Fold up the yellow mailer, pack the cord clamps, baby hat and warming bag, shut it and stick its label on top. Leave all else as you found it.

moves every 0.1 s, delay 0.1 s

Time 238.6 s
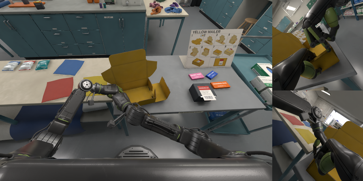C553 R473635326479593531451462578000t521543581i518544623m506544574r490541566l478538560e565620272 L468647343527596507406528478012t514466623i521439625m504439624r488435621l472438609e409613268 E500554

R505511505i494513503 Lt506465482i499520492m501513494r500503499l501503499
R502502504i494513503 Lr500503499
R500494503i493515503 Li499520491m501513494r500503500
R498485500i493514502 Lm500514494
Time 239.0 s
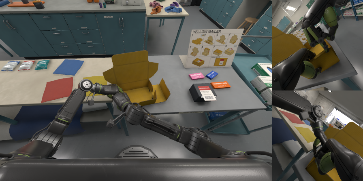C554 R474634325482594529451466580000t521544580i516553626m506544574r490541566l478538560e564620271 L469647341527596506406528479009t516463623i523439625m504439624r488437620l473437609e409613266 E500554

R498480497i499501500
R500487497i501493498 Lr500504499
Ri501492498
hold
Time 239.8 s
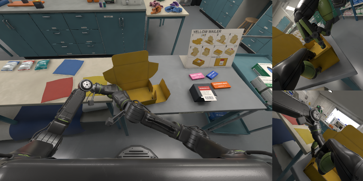C554 R475632326481594528448466579000t521544580i517548625m506544574r490541566l478538560e566619272 L469647341527596507406528479009t516463623i522439625m503439624r487438621l473437609e409613267 E500554

R503511502
R500507500
hold
hold
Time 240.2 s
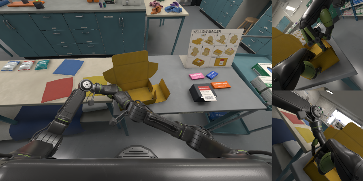C553 R475634326480594529448465578000t521544580i517548624m506544574r490541566l478538560e567619273 L468647341527596507406528479009t515463623i521439625m503439624r488438621l472438609e409613267 E500554

hold
R501506499 Lt505468484r500506498l500503499
R501508499
R501510499
R501511500499500499500
hold
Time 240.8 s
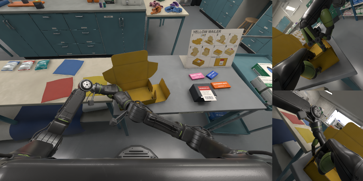C553 R475634326480593530448464577000t521544580i517548625m506544574r490541566l478538560e567619272 L468647342527596507406528479009t515463623i521439625m503439624r487439621l472438609e409613267 E500554

R502511500
hold
hold
hold
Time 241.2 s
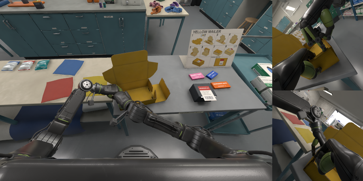C553 R475634327480593530448464577000t521544580i517548625m506544574r490541566l478538560e568619272 L468647342527596507406528479009t515463623i521439625m503439624r487439621l472438609e409613267 E500554

R501513500
R501514500
R502515500
R502516500
R502513500 Lr501506497l500502500
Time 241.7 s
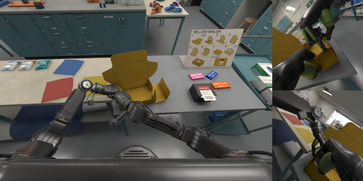C553 R475634327479593530448463577000t521544580i517548625m506544574r490541566l478538560e568619272 L468647342527596507406528479009t515464623i521439625m503439624r487439621l472438609e409613267 E500554

R502510500
R502506501
R502503501
R501503500
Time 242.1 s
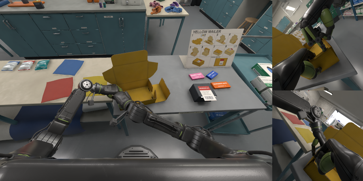C553 R475634326480594529448465578000t521544580i517548625m506544574r490541566l478538560e567619272 L469647341527596507406528479009t515463623i521439625m503439624r487439621l472438609e409613267 E500554

hold
hold
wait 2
R501505500 Lt504475489i499516494m502511495r501505498l500503499
R501507500 Lt503482494i499512496m501509497r501504498
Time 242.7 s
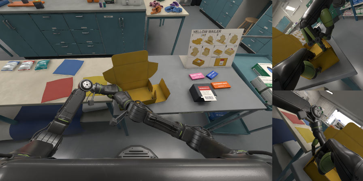C553 R475634326480594529448465578000t521544580i517548625m506544574r490541566l478538560e567619272 L469647341527596506406528479009t515464623i521439625m504439624r487439621l472438609e409613267 E500554

R501510500 Lt502486496i499510497m501508497r501503499l500502500
R501512500 Lt502489496i499509497m500507497
R502515500 Lt501490497i500508498m501506498r500502499
R502517500 Lt501491497i500507498
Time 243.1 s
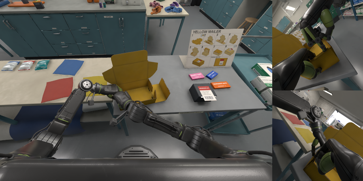C553 R475634327479593530448463577000t521544580i517548624m506544574r490541566l478538560e567619272 L468647342527596507406528479011t515465623i521439625m504439624r488439621l472438609e409613267 E500554

R502517500 Lt501492498i500506498m500505498r500501499
Lt501493498
Li500505498
Lt501493498r500499500
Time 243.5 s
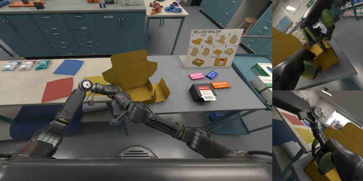C553 R475634327479593530448463577000t521544580i517548625m506544574r490541566l478538560e567619272 L468647342527596507406528479011t515466623i521439625m504439624r488438620l472439609e409613267 E500554

Li500505499
R502519501 Lm501504499
R502521501 Lr500499501
Lt502494498
hold
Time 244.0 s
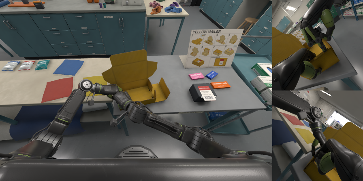C553 R474634327478593531448462577000t521544580i517548625m506544574r490541566l478538560e567619272 L468647342527596507406528479012t515466623i521439625m505439625r488437621l472439609e409613267 E500554

R503521501 Ll501502500
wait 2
R503523501
R503525501i500499499
hold
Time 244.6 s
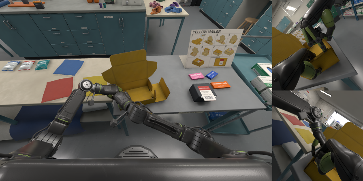C553 R474634327478592531448462576000t521544580i517549625m506544574r490541566l478538560e567619272 L468647342527596507406528479012t515466623i521439625m505439625r488436621l472439610e409613268 E500554

hold
Ri501497499
Ri501497499
hold
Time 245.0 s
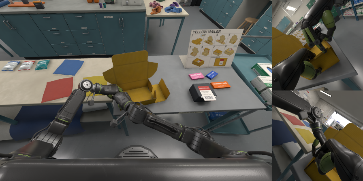C553 R474635327478592531448462576000t521544580i517550625m506544574r490541566l478538560e567619271 L468647342527596507406528479012t515466623i521439625m505439625r488436621l472439610e409613267 E500554

R504524501i500497499
R504526501i500496499
R504528501
R505530502i501495498
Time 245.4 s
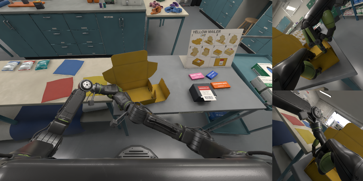C553 R474635327477592532448461576000t521544580i517549625m506544574r490541566l478538560e567620271 L468647342527596507406528479012t515466623i521439625m505439625r488436621l472439610e409613268 E500554

R505532502
hold
hold
R505523502i501494498
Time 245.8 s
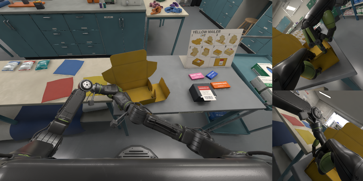C553 R474635327477592532448460576000t521544580i517549625m506544574r490541566l478538560e567620271 L468647342527596507406528478012t515466623i521439625m505439625r488436621l472439610e409613268 E500554

R504514502 Lt503484495i499510497m500507497r500502500l502503499
R502505502i501492497e498497507 Lt505471487i499517493m500511495r500504499
R500496500i501494498 Lt506465483i499521491m500513494r500504499
R499488499i501494498 Lr500504499
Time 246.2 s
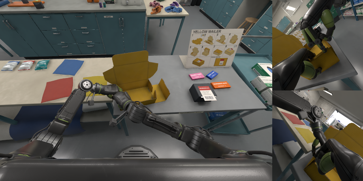C554 R475635326481594529448465578000t521544580i517546624m506544574r490541566l478538560e567619272 L469647341527596506406528479009t516464623i522439625m505439625r488439621l473439609e409613266 E500554

R499481498i501495498 Lm500514494l500503499
R499486498i500502501
R500494499i499504501 Lr501504499
Ri499505502
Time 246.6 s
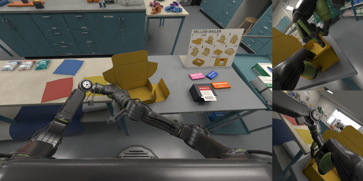C554 R474630326481594528448466578000t521544580i518545624m506544574r490541566l478538560e565618274 L469647341527596507406528479009t516464623i522439625m504440625r488439621l473439609e409613266 E500554

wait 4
R500499499
hold
hold
R504506500500498500500
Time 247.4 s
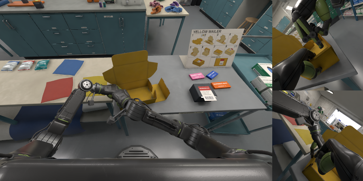C554 R474629326481594528448466578000t521544580i517548625m506544574r490541566l478538560e565618274 L469647341527596507406528479009t516464623i522439625m504440625r488439621l473439609e409613266 E500554

R507513501500497500500
R507514501
R503511500
hold
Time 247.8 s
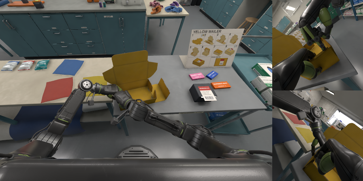C554 R476634326480594528445466576000t521544580i517548625m506544574r490541566l478538560e568618273 L468647341527596507406528479009t516464623i522439625m504440625r488439621l473439609e409613266 E500554

hold
hold
R501506500i500499500 Lt504467483i497522490m500514493r500505498
R501508500
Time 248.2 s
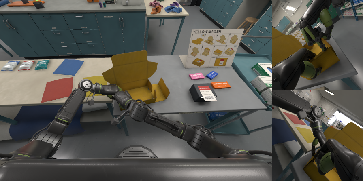C553 R475634327480594528446465576000t521544580i517548625m506544574r490541566l478538560e569618273 L469647341527596506406528479009t516464623i519439625m504440625r488439621l473439609e409613267 E500554

R501510500
R501512500 Li504521491
hold
hold
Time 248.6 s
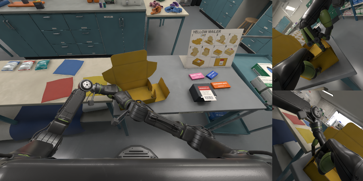C553 R475634327479593529446464576000t521544580i517548625m506544574r490541566l478538560e568618273 L468647342527596507406528479009t515464623i516440625m503440625r488440621l472439609e409613267 E500554

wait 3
R502514500i500499500
R502516500
R502513500
R502509501 Lt505467483l500502500
R501505501
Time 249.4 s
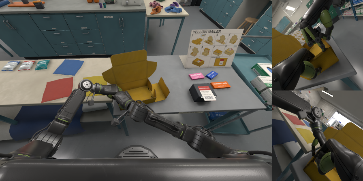C553 R475634327479593529446464576000t521544580i517549625m506544574r490541566l478538560e568619273 L468647342527596507406528479009t515464623i516440625m503440625r488440621l472439609e409613267 E500554

R501502500
Li504522491l500503499
R501502500
Ri500499500 Lt504467484i500521491
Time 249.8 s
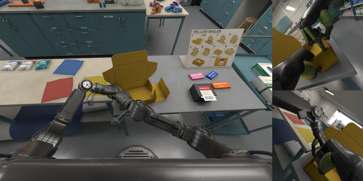C554 R475634326480594528446465576000t521544580i517548625m506544574r490541566l478538560e568618272 L469647341527596507406528479009t516464623i525440625m503440624r488440621l472440609e409613267 E500554

Lt502467483i492518492
hold
Li494520491l500503500
hold
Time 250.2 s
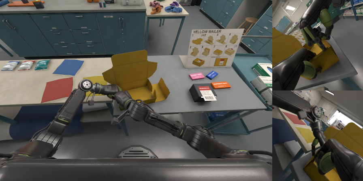C553 R475634327480594528446465576000t521544580i517548625m506544574r490541566l478538560e568618273 L469647341527596506406527479009t515464623i522439625m503440624r488440621l471440609e409613267 E500554

Li499521491m502514493l502504499
Lt503470486i501519492m502513493r500504499
R501505499 Lt501478491i500515494m502511494r500503499l502504499
R501507499 Lt500484494i499511496m501509496r500502499l502503499
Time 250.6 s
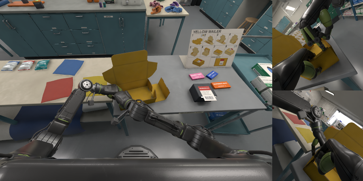C554 R475634326480594528446465576000t521544580i517548625m506544574r490541566l478538560e568618272 L469647341527596507406527479009t516464623i522439625m504440624r487440621l471440609e409613267 E500554

R502510500 Lt499487496i499509497m501508497
R502512500i500498499 Lt499489497i500508498m501507497r500501500l501502500
R502514500 Lt499490497l501501500
R502517500 Lt499491498i500507498m500506498
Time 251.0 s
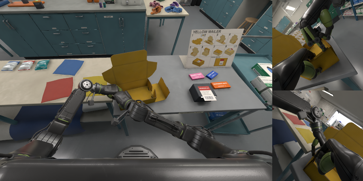C553 R475634327479593529446464576000t521544580i517548625m506544574r490541566l478538560e568619272 L468647342527596507406527479011t516465624i521439625m505440624r487440621l472440609e409613267 E500554

Ri500499500 Lt499492498i499506498m500505498
Ri500500501
Ri500499500 Lt499492498i499505498
Ri500498499 Lt500493498
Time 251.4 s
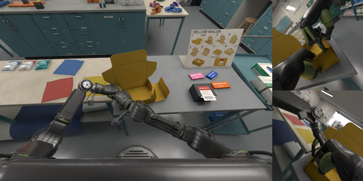C553 R475634327478593530446463575000t521544580i517548625m506544574r490541566l478538560e568619272 L468647342527596507406528479011t515466624i521439625m505440625r487440621l472440609e409613267 E500554

hold
R502519501 Lm500504498
R502521501i500498500e503500499
Ri500499500
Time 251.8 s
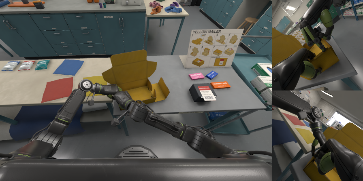C553 R475634327478593530446463575000t521544580i517548624m506544574r490541566l478538560e568619272 L468647342527596507406528479011t515466624i521439625m504440625r487440621l472440609e409613267 E500554

Ri501497499
Ri501497499
hold
Ri500496499
